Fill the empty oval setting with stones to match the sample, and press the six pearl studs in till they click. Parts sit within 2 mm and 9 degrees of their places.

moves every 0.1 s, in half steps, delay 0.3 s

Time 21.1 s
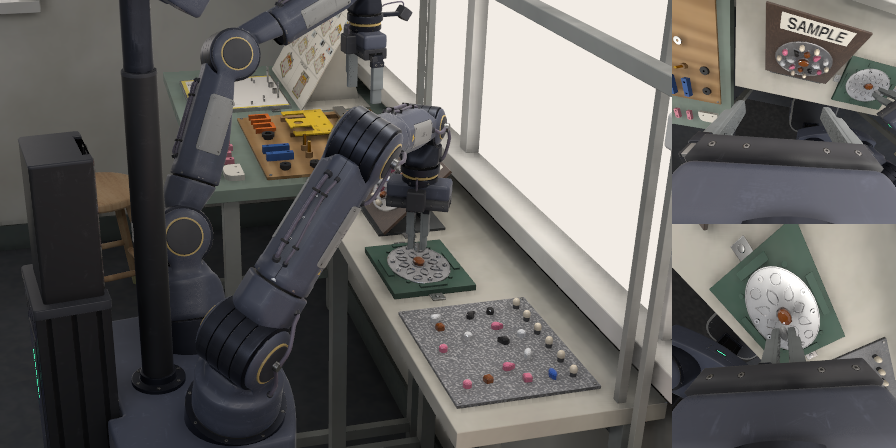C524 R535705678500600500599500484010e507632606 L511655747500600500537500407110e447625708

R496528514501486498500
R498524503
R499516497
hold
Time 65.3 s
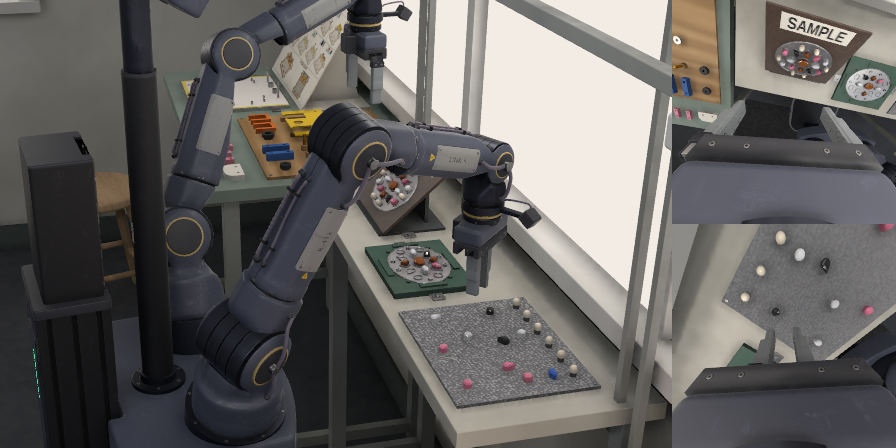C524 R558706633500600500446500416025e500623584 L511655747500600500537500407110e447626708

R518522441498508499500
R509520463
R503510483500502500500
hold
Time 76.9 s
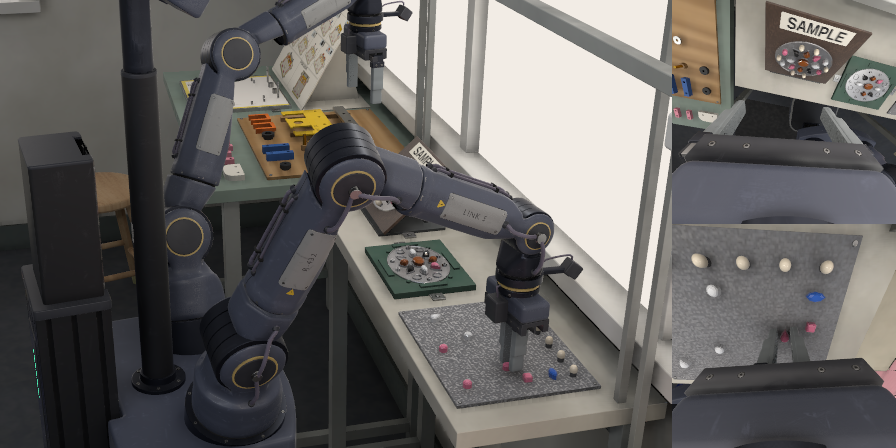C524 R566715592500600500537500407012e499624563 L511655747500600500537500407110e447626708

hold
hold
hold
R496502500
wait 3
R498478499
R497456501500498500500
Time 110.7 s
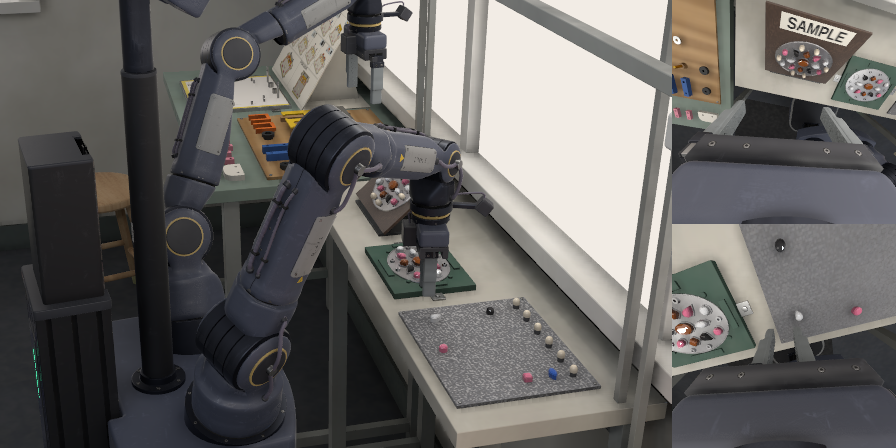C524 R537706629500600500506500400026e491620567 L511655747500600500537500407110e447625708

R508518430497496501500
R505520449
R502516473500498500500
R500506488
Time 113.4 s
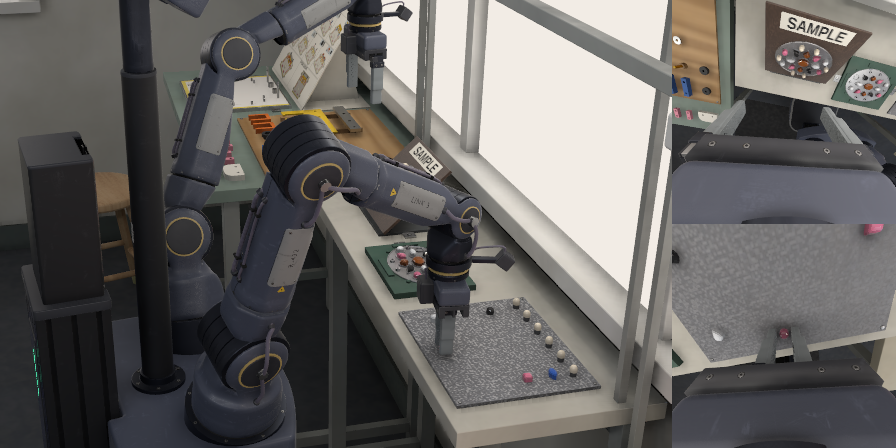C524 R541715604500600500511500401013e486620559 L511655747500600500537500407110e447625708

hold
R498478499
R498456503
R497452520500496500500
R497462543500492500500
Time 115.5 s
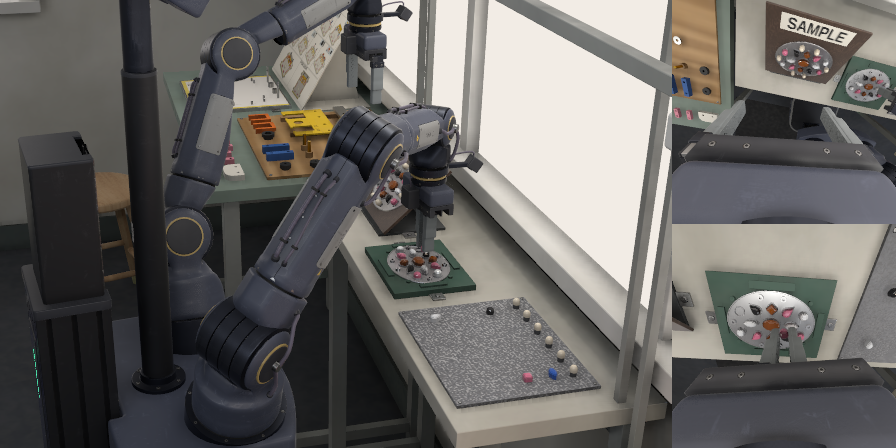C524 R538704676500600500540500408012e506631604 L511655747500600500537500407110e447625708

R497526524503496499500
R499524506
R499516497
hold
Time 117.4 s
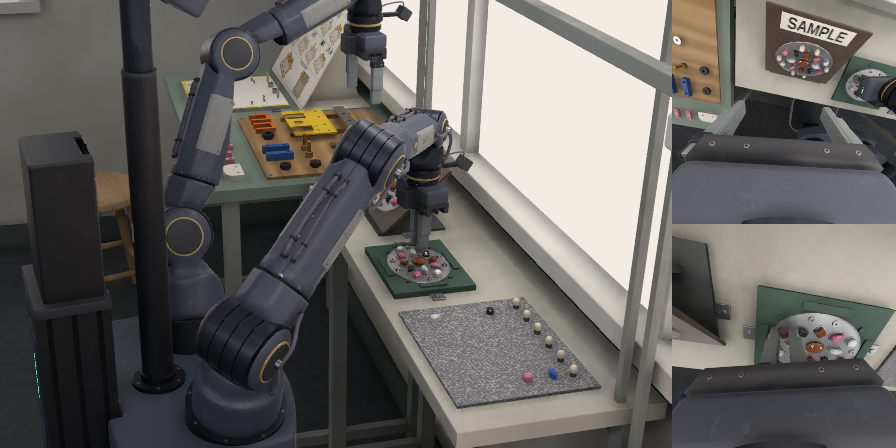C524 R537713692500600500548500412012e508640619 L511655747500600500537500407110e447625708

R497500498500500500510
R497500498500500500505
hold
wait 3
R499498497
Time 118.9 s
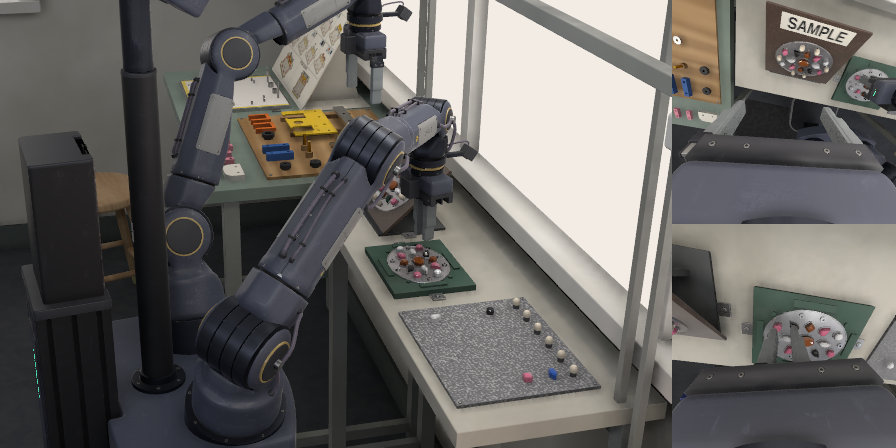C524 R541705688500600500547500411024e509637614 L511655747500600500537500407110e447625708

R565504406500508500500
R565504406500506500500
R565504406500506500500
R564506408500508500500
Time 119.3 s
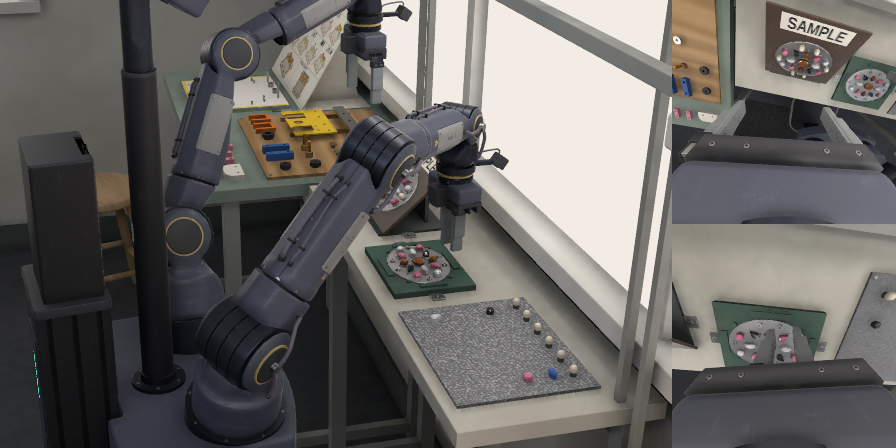C524 R552704673500600500542500409024e512635604 L511655747500600500537500407110e447625708

R559508416500508500500
R551514426498506499500
R540518440498506499500
R528522459
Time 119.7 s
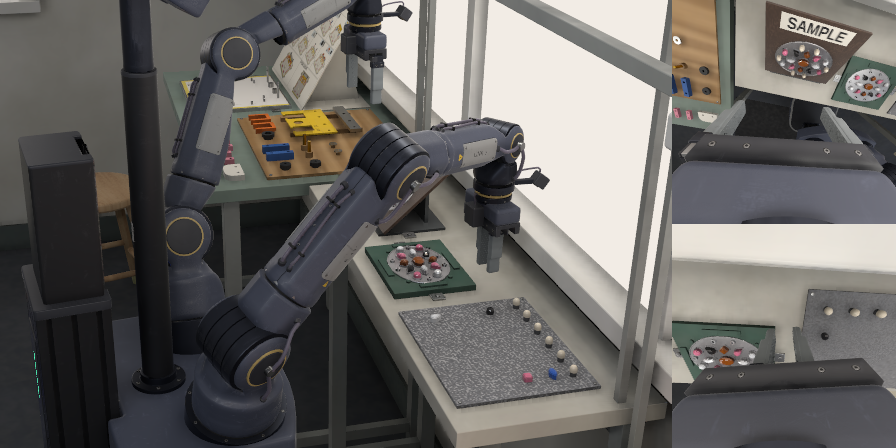C524 R566705654500600501537501407024e515634593 L511655747500600500537500407110e447625708

R514516478500502500500
hold
hold
hold
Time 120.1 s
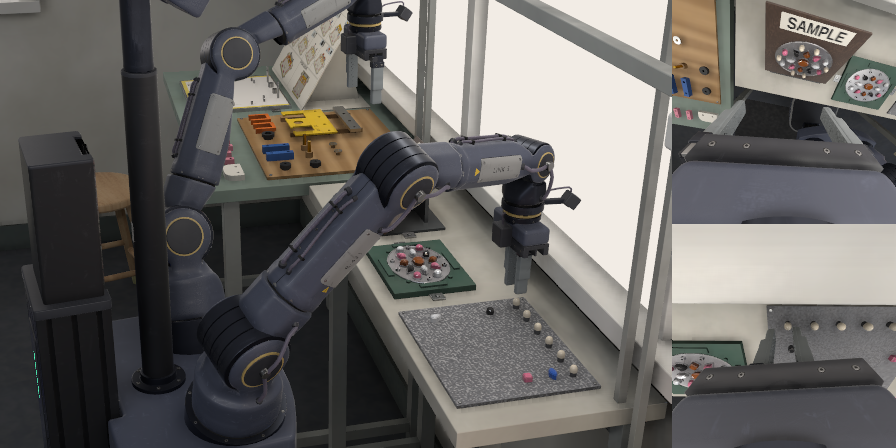C524 R575708641500600500534500406024e517635587 L511655747500600500537500407110e447625708

hold
hold
R497500501
hold
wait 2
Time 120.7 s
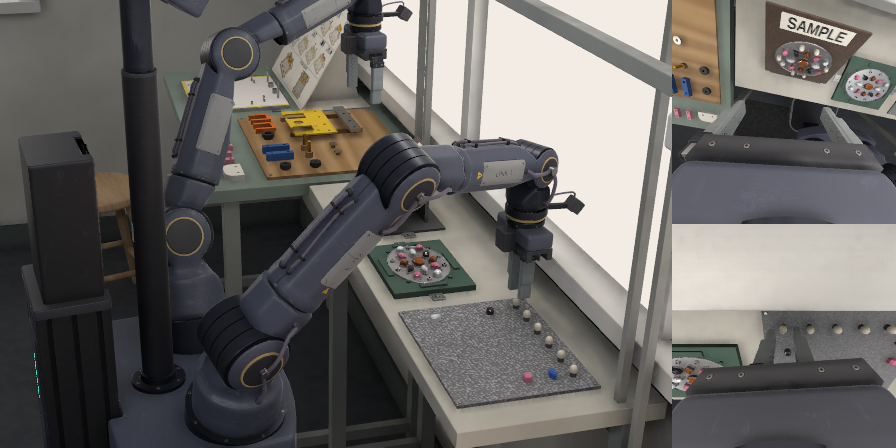C524 R576709640500600500533500406024e518635587 L511655747500600500537500407110e447625708

R498514499
R498524499500502500500
R498528499
R498522499
R497514498
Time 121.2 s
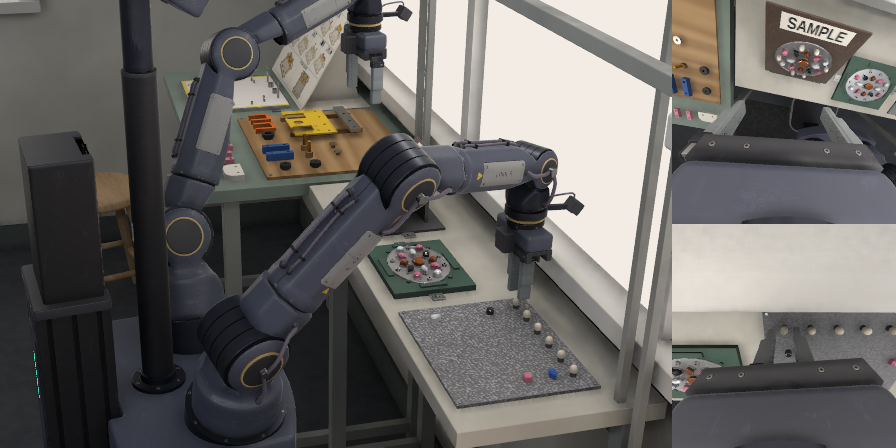C524 R576712641500600500533500406024e518635588 L511655747500600500537500407110e447625708

hold
hold
R498500499501500498476
hold
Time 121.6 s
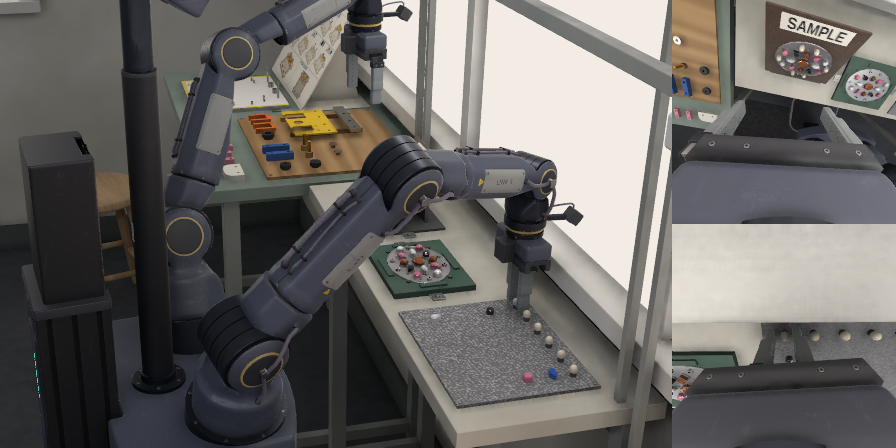C524 R576715641500600500533500405024e519636588 L511655747500600500537500407110e447625708

hold
hold
hold
hold
hold
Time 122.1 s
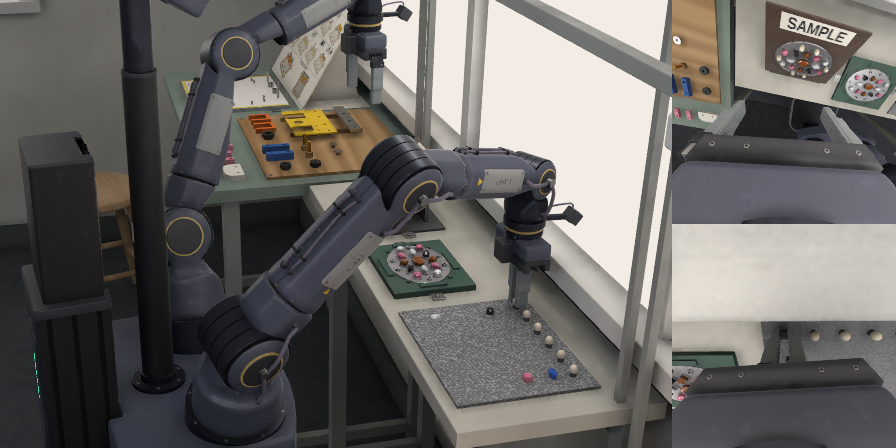C524 R576715641500600500533500405010e519636588 L511655747500600500537500407110e447625708

hold
R497478498
R496456500
R486450515
R475462534
R460476557
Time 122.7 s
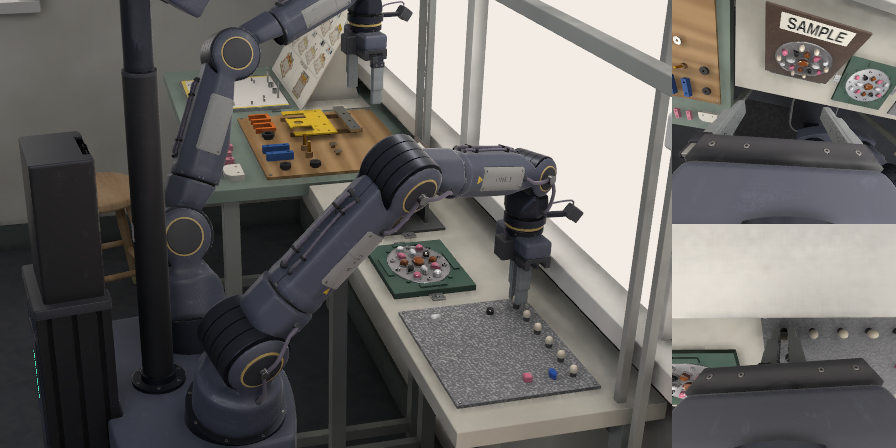C524 R576712641500600500533500405010e518635588 L511655747500600500537500407110e447625708

R449486574
R440494585
R437498590
R434502596
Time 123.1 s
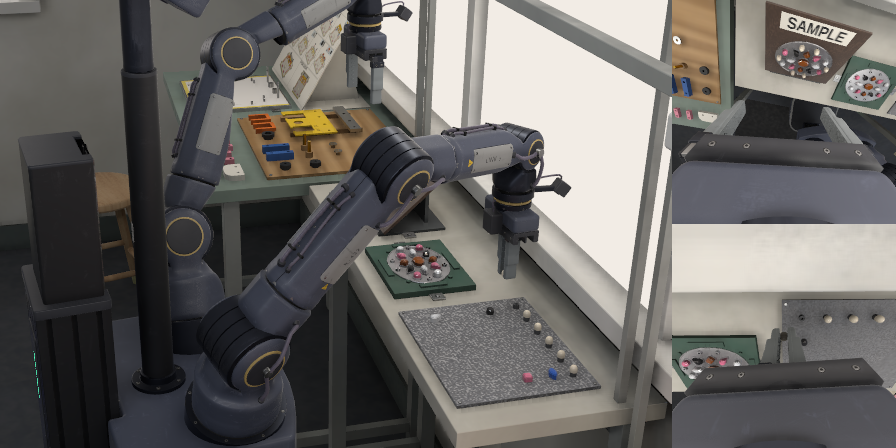C524 R569704652500600500533500405010e515634593 L511655747500600500537500407110e447625708

R435504594
R441508584500502500500
R448514573
R457522558e506532548
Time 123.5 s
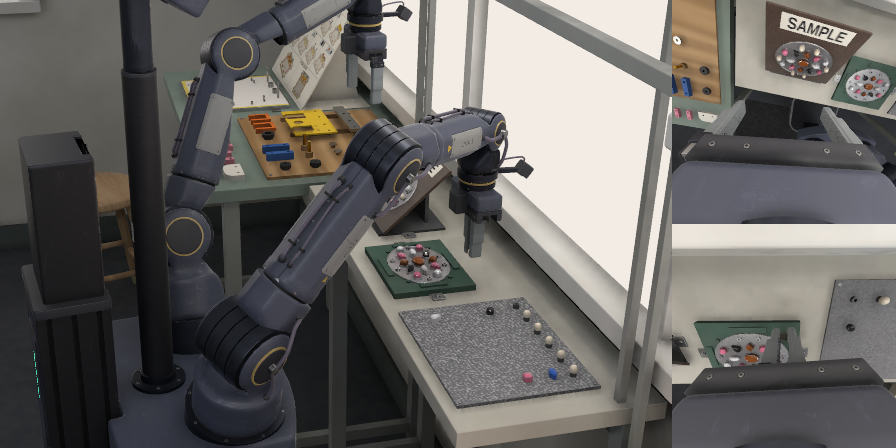C524 R556704672500600500533500405010e512635605 L511655747500600500537500407110e447625708

R470526540e508530536
R484526518
R492524505
R498516496
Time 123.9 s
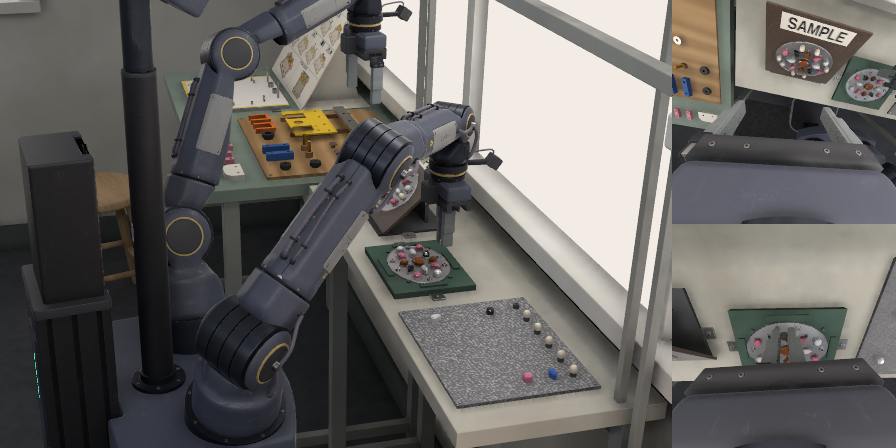C524 R547708685500600499532499405010e511639614 L511655747500600500537500407110e447626708

hold
hold
R499500497
hold
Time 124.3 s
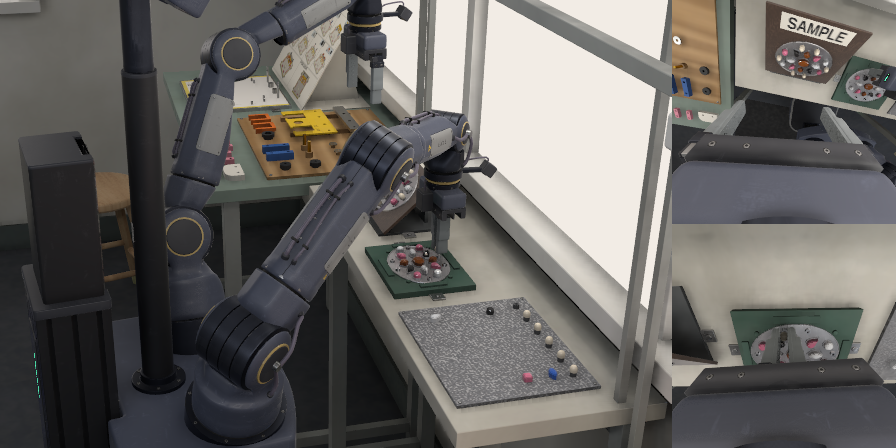C524 R546711685500600500532500405010e511640615 L511655747500600500537500407110e447626708

R499504497
R498506496
R498508496
R499508497
R499508497
hold
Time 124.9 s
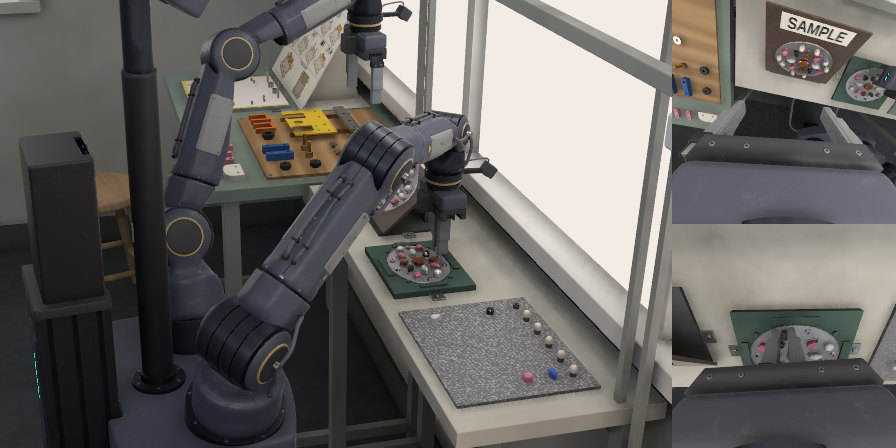C524 R546712685500600500532500405010e511640615 L511655747500600500537500407110e447626708

hold
hold
hold
hold
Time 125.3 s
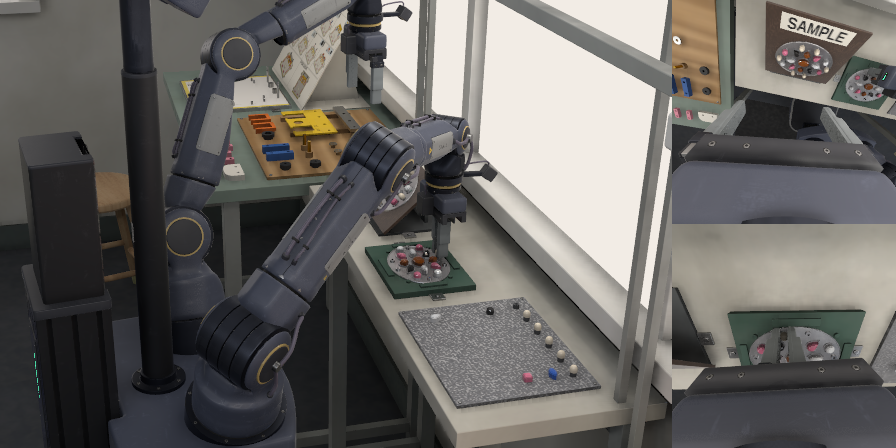C524 R546713685500600500532500405010e511640615 L511655747500600500537500407110e447626708

R498500496
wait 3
R499506497
R498512496
R498516496
R498518496
hold
hold
R498506496
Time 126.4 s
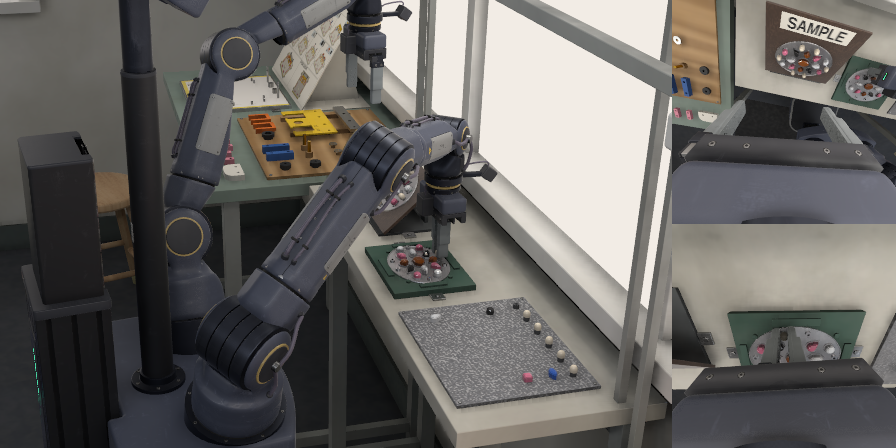C524 R546713685501600500532500405010e511640615 L511655747500600500537500407110e447625708

R498496496
R498494496
hold
hold
hold
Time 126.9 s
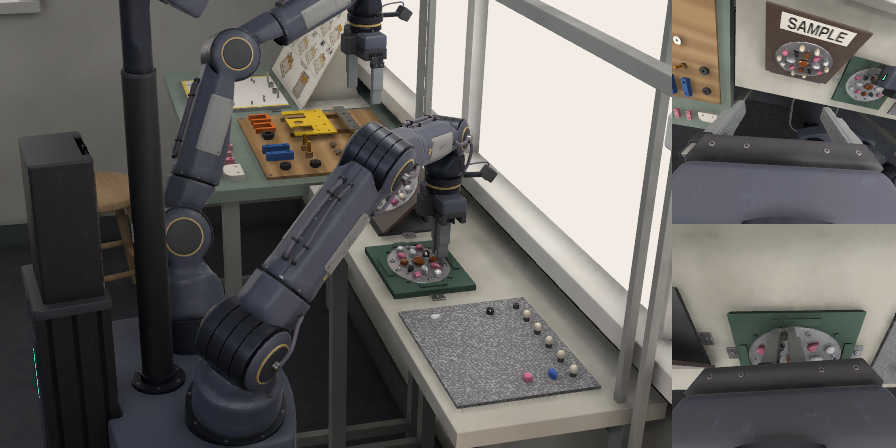C524 R546713685500600500532500405010e511640615 L511655747500600500537500407110e447626708

R499502497
R499504497500500500510
R498504496500500500505
hold
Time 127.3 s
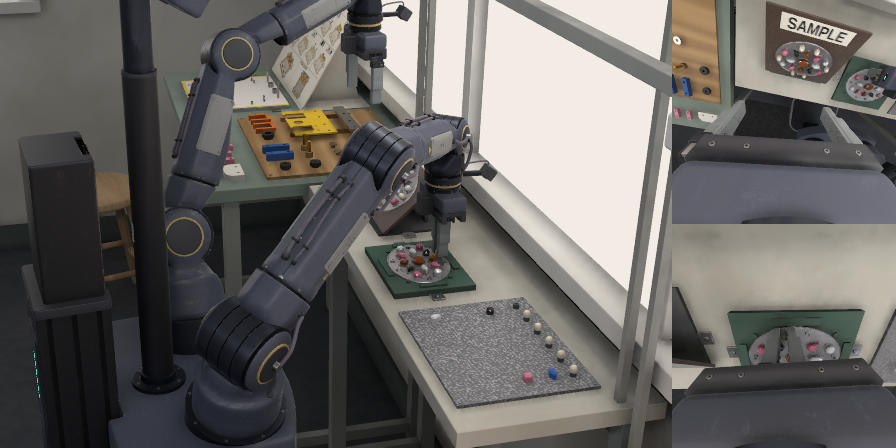C524 R546713685500600500532500405010e511640615 L511655747500600500537500407110e447626708

hold
R499496497
R498480499
R499462494502500501504
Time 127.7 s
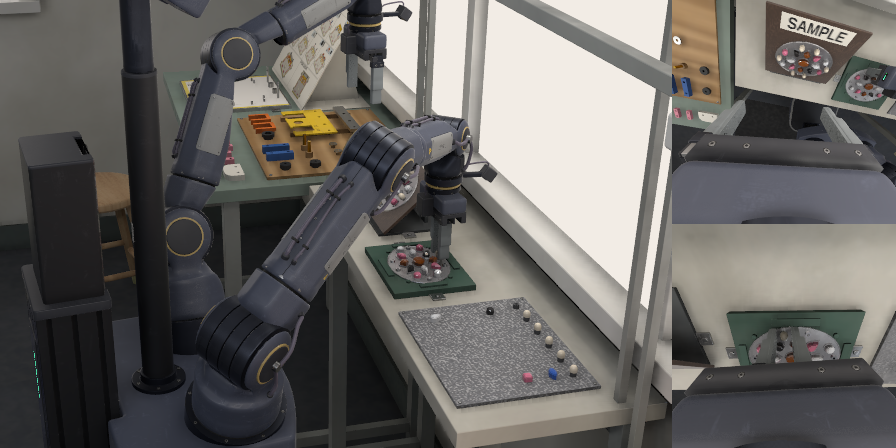C524 R546713685500600500532500405020e511640615 L511655747500600500537500407110e447626708

R508460479500502500500
R520468460500504500500
R533480438500506500500
R541490422500506500500
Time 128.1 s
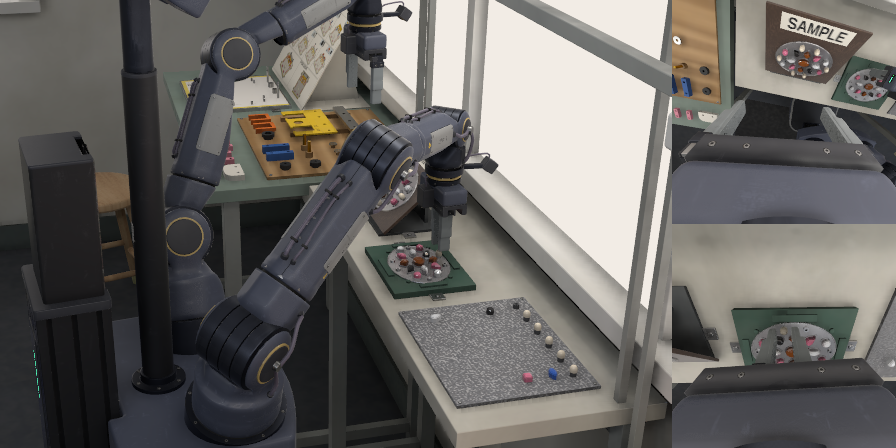C524 R547708685500600500532500405016e511639614 L511655747500600500537500407110e447626708

R549498410500508500500
R553502403500508500500
R554504402500506500500
R554504402500506500500
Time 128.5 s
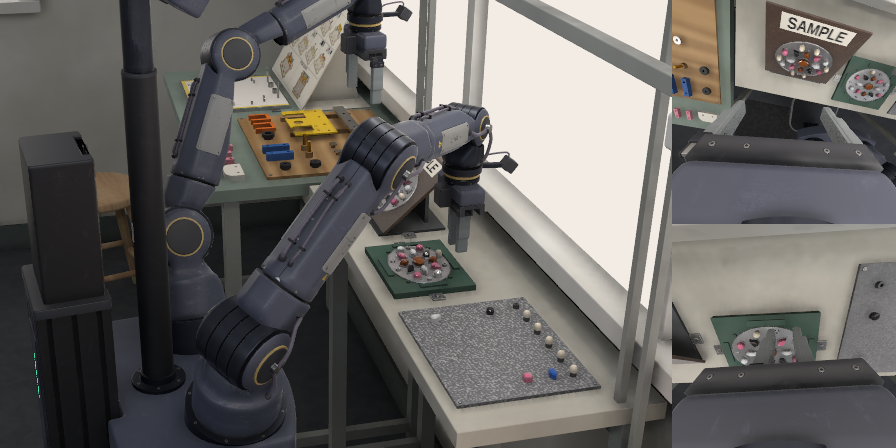C524 R554704672500600500528500404024e511635606 L511655747500600500537500407110e447626708

R555504400500508500500
R553506403500508500500
R549510410500508500500
R543514419498506499500
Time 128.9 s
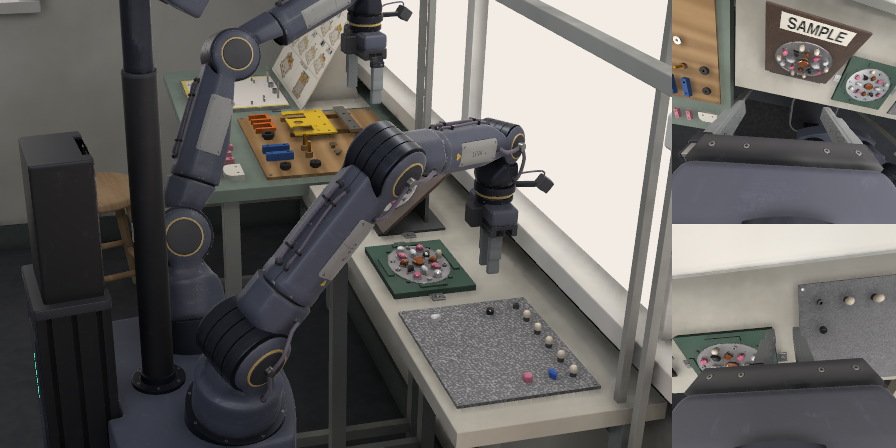C524 R566705651500600500523500403024e513633593 L511655747500600500537500407110e447626708

R534520437498506499500
R524522454
R510514476500502500500
hold
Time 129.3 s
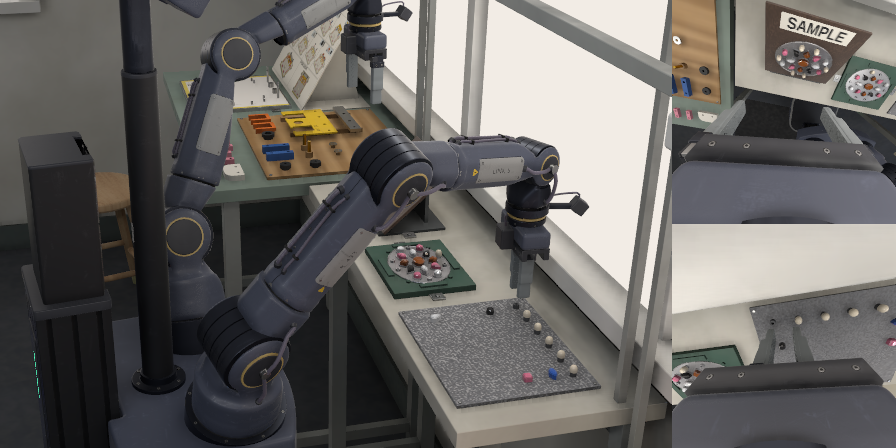C524 R576707634500600500518500402024e515632584 L511655747500600500537500407110e447626708

R498500499
hold
hold
hold
hold
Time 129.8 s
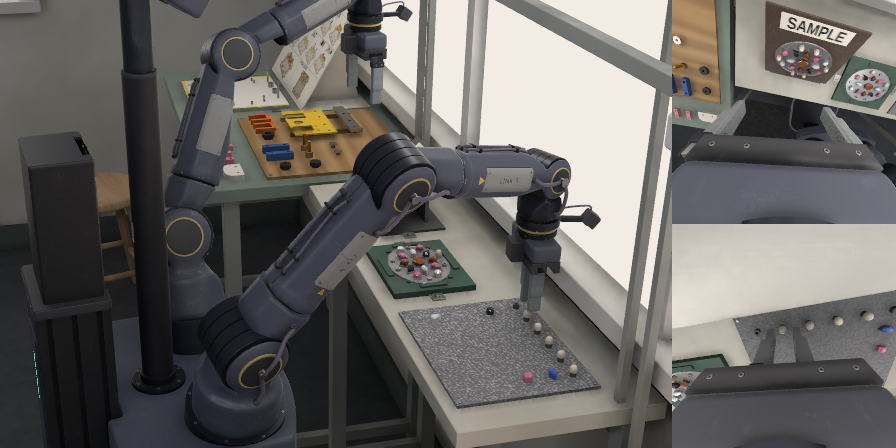C524 R579709629500600500516500401024e516633582 L511655747500600500537500407110e447626708

R497502501
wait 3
R496512500
R496522500
R497526498
R498522499
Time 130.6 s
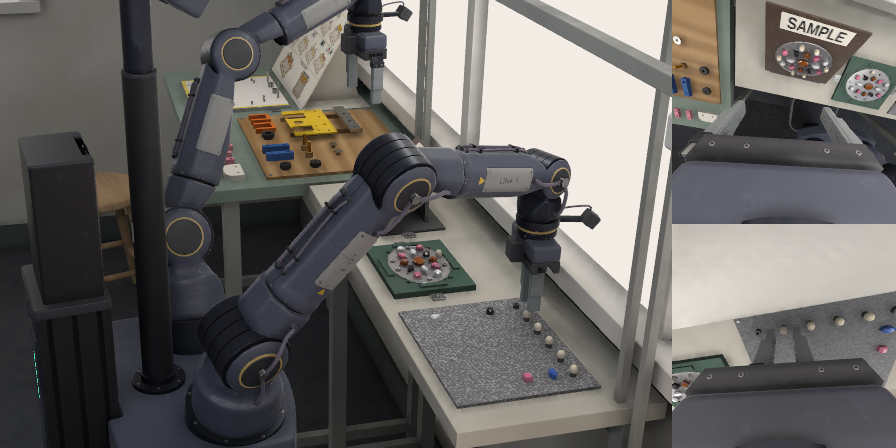C524 R579709630500600500516500401024e516633582 L511655747500600500537500407110e447626708

R497514498
hold
hold
R498500499500500500476
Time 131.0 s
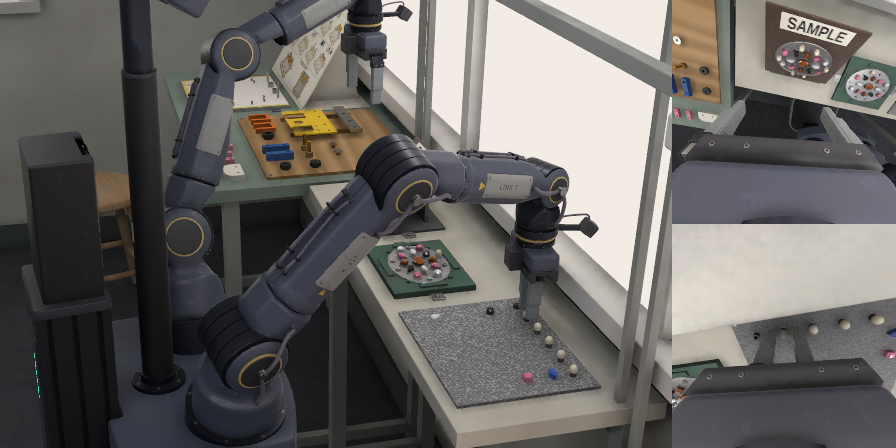C524 R579714630500600500516500401024e517634583 L511655747500600500537500407110e447626708

hold
hold
hold
hold
hold
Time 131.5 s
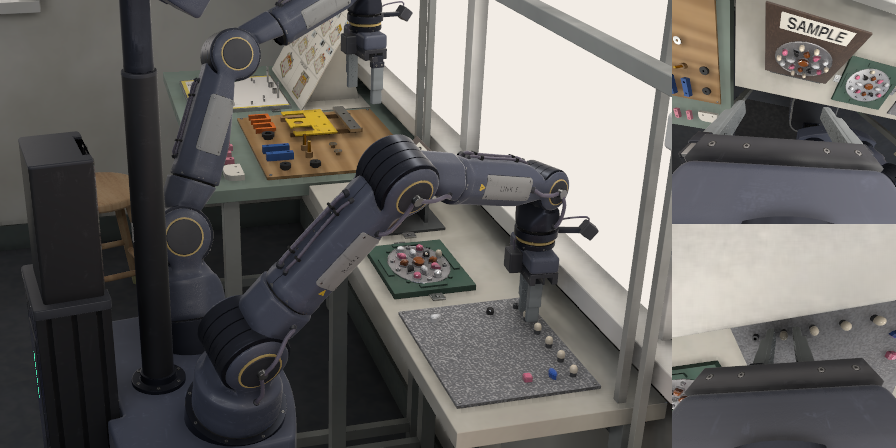C524 R579714630500600500516500401012e517634583 L511655747500600500537500407110e447626708

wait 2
R498478499
R496456502
R485450517500502500500
R473462535
